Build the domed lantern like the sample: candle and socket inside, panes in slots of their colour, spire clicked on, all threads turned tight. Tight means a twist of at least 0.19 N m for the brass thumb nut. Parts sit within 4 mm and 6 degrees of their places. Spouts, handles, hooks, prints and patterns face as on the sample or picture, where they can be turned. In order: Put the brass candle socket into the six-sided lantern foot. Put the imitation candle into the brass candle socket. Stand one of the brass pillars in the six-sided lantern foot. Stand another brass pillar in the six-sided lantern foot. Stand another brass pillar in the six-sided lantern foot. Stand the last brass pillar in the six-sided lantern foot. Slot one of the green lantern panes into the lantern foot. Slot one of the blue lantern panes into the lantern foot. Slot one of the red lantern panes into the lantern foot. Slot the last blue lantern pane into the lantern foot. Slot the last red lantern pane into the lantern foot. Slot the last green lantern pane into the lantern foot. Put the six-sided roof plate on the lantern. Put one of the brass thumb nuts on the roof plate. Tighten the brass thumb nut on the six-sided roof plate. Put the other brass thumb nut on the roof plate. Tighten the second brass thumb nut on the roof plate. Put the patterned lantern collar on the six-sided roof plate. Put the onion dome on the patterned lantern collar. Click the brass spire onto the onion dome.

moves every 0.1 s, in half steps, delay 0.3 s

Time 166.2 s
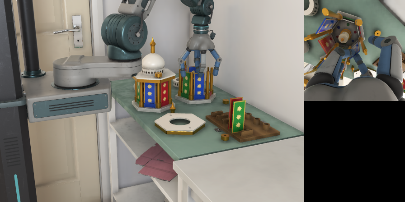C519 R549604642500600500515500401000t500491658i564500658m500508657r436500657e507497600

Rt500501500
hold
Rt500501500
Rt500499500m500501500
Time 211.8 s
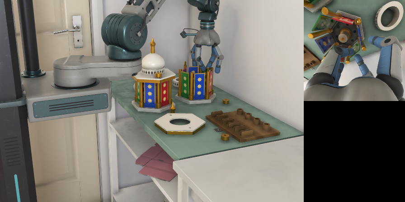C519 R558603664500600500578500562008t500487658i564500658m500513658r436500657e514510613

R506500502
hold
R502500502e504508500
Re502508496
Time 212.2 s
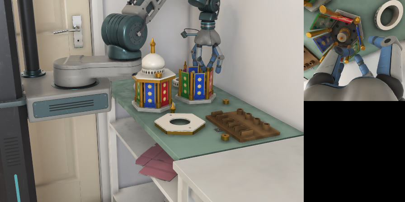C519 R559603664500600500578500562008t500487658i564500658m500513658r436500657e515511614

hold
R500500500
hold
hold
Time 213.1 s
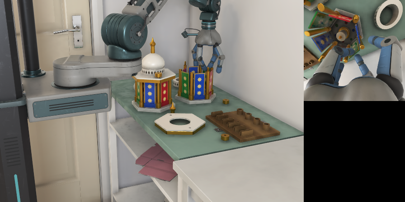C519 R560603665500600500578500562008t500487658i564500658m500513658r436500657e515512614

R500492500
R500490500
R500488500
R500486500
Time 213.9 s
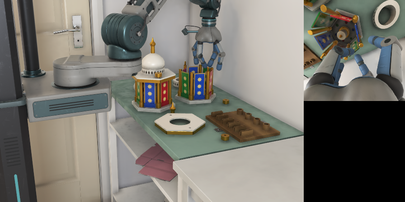C519 R560600665500600500578500562008t500487658i564500658m500513658r436500657e515511614

R492470497500470500500
R492478497500464500500
R490484497498462500500
R488488497498462500500
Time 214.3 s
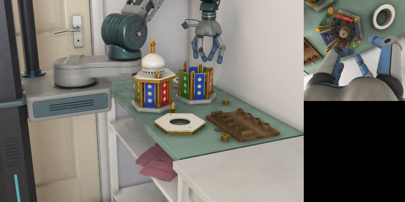C519 R560593665500600500575500566008t500487658i564500658m500513658r436500657e513509612

R486490497500462502500
R484494495500464502500
R484498495500464500500
R482502497500462500500
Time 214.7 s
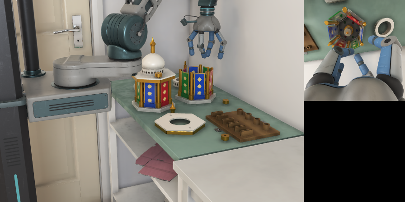C519 R558589664501600500554500584008t500487658i564500658m500513658r436500657e512507611

R482504497500462500500
R484504495500464500500
R484504495500464500500
R482504497500462500500
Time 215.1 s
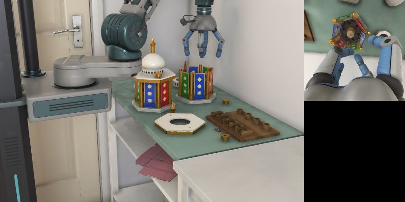C519 R554588664500600500528500596008t500487658i564500658m500513658r436500657e510505609

R482504497500462500500
R484504497500464500500
R484504495500464502500
R484500497500464502500
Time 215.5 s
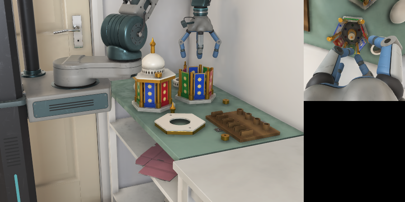C519 R550589663501600500501500600008t500487658i564500658m500513658r436500657e508504608

R484496497500464500500
R484494497500464500500
R484494497500462500500
R484494497500462500500
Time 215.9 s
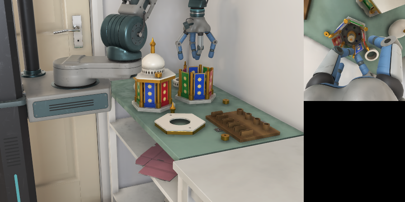C519 R547590662500600500474500597008t500487658i564500658m500513658r436500657e507503606

R482494497500464500500e491498489
R482494497500464500500e493500491
R484494495500462500500e493498491
R484496497500462500500
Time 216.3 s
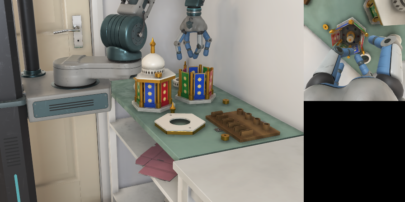C519 R544589661500600500448500586008t500487658i564500658m500513658r436500657e505501604

R482498497500464500500
R482500497500464500500
R484504497500462500500
R486514497500464502500
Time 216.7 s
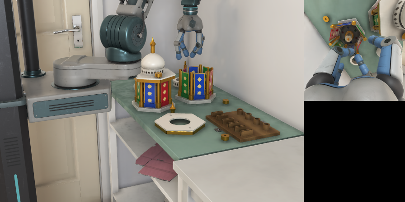C519 R540588660500600500427500568008t500487658i564500658m500513658r436500657e503501602

R488522497500466502500
R492530497500478500500
R496530498
R498524500
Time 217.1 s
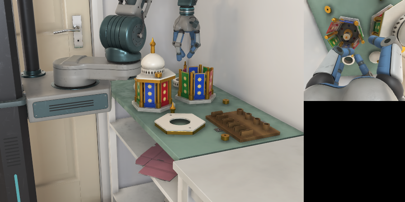C519 R537589660500600500411500546008t500487658i564500658m500513658r436500657e501500601

R500516500
R500510500500500500500
R500506500
hold
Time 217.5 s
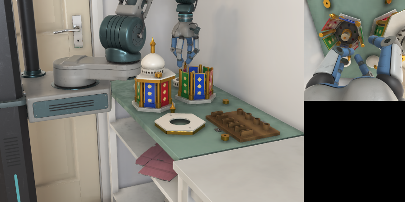C519 R535595659500600500407500537008t500487658i564500658m500513658r436500657e502501602

hold
R500500500
hold
hold
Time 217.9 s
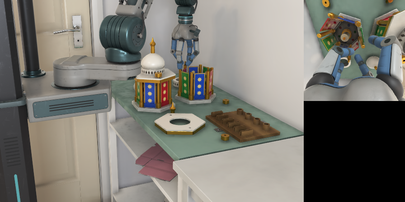C519 R535597659500600500407500537008t500487658i564500658m500513658r436500657e502502603

R500508500
R500516502
R500520502
R500520502
R500518500
R500516500
R500512500
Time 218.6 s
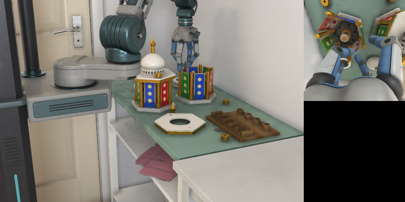C519 R536599660500600500407500537008t500487658i564500658m500513658r436500657e502503604

R498508500
R496504502
R494500502
R494500502
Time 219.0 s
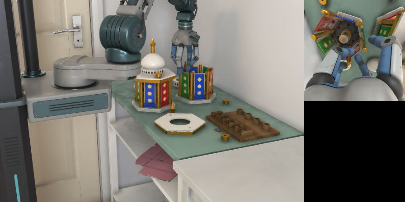C519 R536603660500600500407500537008t500487658i564500658m500513658r436500657e503504605

R496500502
R496500504
R496498504
R496498502
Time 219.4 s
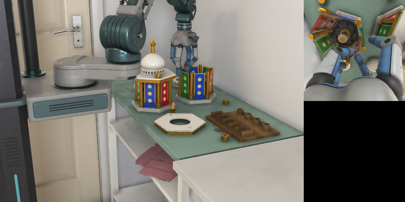C519 R534603660500600500407500537008t500487658i564500658m500513658r436500657e503504605

R496500502
R494500502
R494500502
R496500502
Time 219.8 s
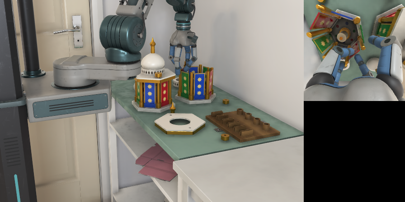C519 R534603661500600500407500536008t500487658i564500658m500513658r436500657e502504605

R498500502
hold
hold
hold
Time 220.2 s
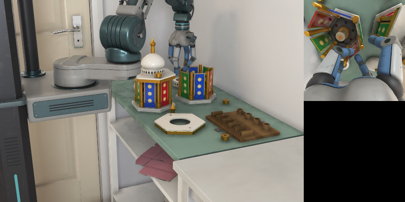C519 R532603661500600500407500537008t500487658i564500658m500513658r436500657e502504605

R500496500
R498494500
R498492500
R500490500
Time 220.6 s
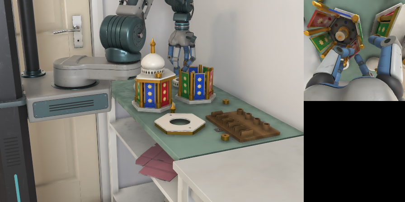C519 R532603661500600500407500537008t500487658i564500658m500513658r436500657e502504605

R500490500
R500488500
R500486500
R500484500
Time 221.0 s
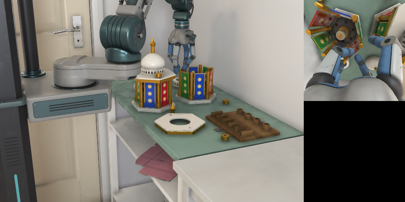C519 R532601661500600500407500537008t500487658i564500658m500513658r436500657e501503605

R500482500
R500480500
R500484500
R502490500
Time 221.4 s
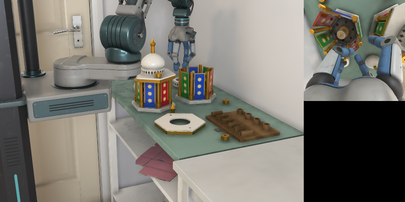C519 R532598661500600500407500537008t500487658i564500658m500513658r436500657e501502604

hold
hold
hold
R500490500t500474500i478500500m500528500r522500500
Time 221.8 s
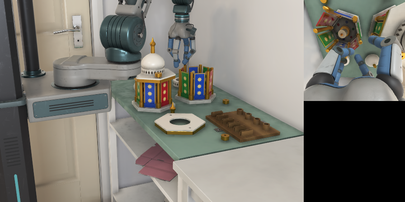C519 R532595661500600500407500537008t500487658i564500658m500513658r436500657e500501603

R500480498t500460500i490500500m500540500r510500500
R501468490t500454500i504500500m500548500r495500500
R502462476t500459500i525500500m500545499r474500500
R502468448500504500500t500462499i535500500m500543499r464500500
R504476422500508500500t500469499i527500500m500529500r474500500
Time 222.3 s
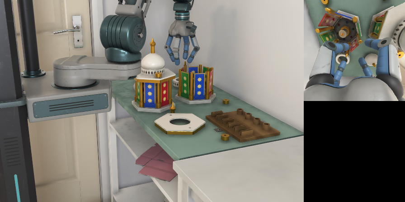C519 R532592661500600500407500537063t500458659i552500658m500540659r448500658e500500603

R508482402500514500500i520500499m500521499r480500499
R509486394500518500500t500491499
R511488391500520502500i505500499m500505499
R511488391498520502500
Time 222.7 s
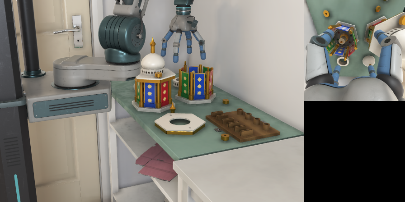C519 R533586649500600501408500540155t500412658i586500659m500586659r414500658e498495593

R511490391498520502500
R507496392498518500500
R497508393498518500500
R487520395498520500500
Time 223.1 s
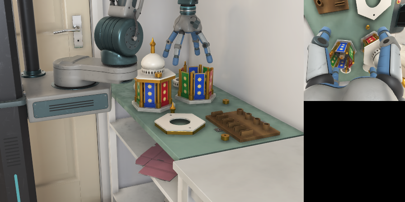C519 R535584625500600501415500553160t500407657i593500658m500593658r406500658e493490576

R478530398500520500500
R472538403500520500500
R471552411500518502500e477502456
R472566421498516502500
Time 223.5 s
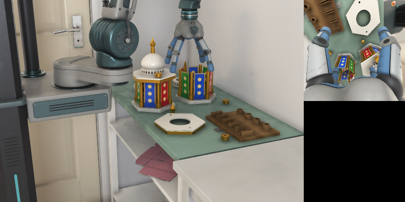C519 R534586603501600500424500565160t500407657i593500658m500593658r406500658e487488562

R477580436498512500500
R482588452500506500500
R488584469500502500500
R493570481
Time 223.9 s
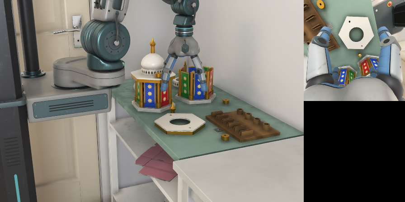C519 R528598584500600500433500574160t500407657i593500657m500593658r406500658e482488552

R497552494
R500536500
R500524500
R500516500
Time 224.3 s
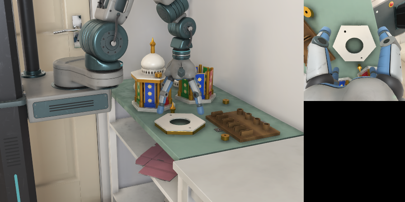C519 R526615578500600500434500575160t500407657i593500657m500593658r406500658e489491555

R500508500
R500504500
R500502500
hold
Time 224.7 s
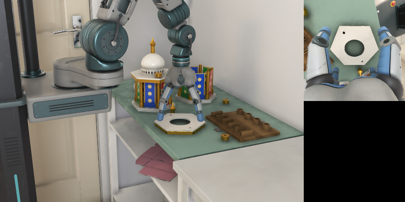C519 R526620578500600500434500575160t500407657i593500657m500593658r406500658e494493558

R500500500
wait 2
Rt500494497i506500497m500506497r495500497
hold
Rt500495498i505500498
Rm500502499
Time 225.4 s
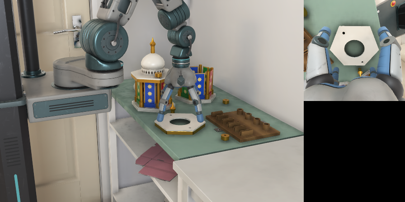C519 R526620578500600500434500575160t500407657i593500657m500593658r406500658e494494559

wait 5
R500506500
R500514500
R500526502
R500532502e519520512
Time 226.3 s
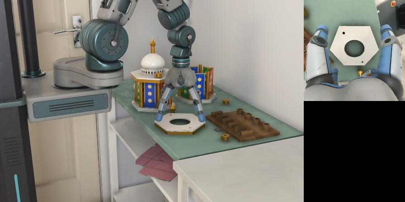C519 R526620578500600500434500575160t500401655i599500655m500599655r401500655e494494558

R500530500
R498522498
R500516500
R502510502
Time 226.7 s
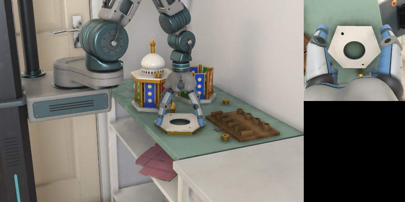C519 R526625579500600500434500575160t500401655i599500655m500599655r401500655e498496561

R500506502
R500504500
hold
hold
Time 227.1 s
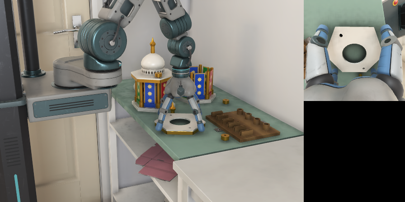C519 R526629579500600500434500575160t500401655i599500655m500599655r401500655e500499562

hold
Rt500511503i489500503m500490503r511500503
hold
Rt500509502i491500502m500491502
Rt500505500i495500500m500494500r506500500
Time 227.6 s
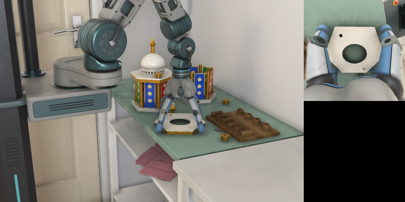C519 R526630579500600500434500575160t500401655i599500655m500599655r401500655e500499562

Rt500499500i499500500m500499500r501500500
Rt500504502i493500503m500493503r508500503
Rt500508503i486500505m500486505r515500505
Rt500512503i482500505m500481505r519500505
Ri482500504
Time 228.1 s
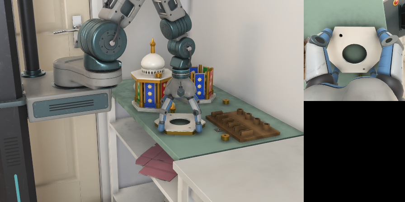C519 R526630579500600500434500575160t500411657i590500657m500590657r411500657e500499562

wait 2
R500492500
R500478500
R500458500
R500438502
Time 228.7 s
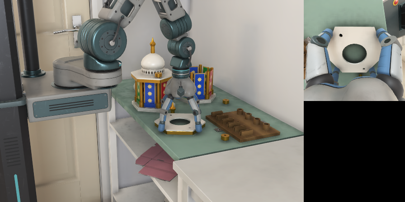C519 R526629579500600500434500575156t500413658i588500658m500588658r412500658e500499562

R502418504500498500500
R503406508500496500500
R505398514500494500500
R506398523500494502500
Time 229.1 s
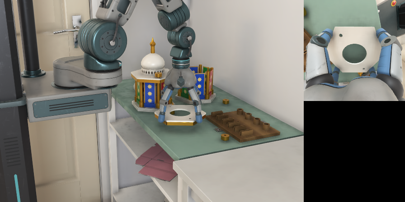C519 R526619579500600500434500575156t500413658i588500658m500588658r412500658e494494559

R511402537500494502500
R516412551500494502500
R523432568500494500500
R525454582500492500500
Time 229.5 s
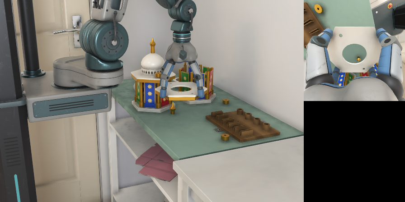C519 R527598582500600500431500572156t500413658i588500658m500588658r412500658e482487551

R528468595500492500500
R530476601500492500500
R528482603500494500500
R528488603500494500500
